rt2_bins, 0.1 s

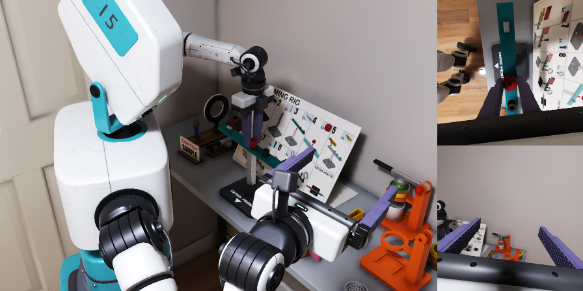R 381 -349 542, 80 59 -7, 58 -81 -11, 128. L 455 293 220, 0 1 -100, 89 45 0, 30. Base. Camera 32 -885 976, 22 82 -53, 96 -27 -2

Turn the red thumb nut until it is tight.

0 128 128 128 128 128 128 0 128 128 128 128 128 105 214 128 128 128
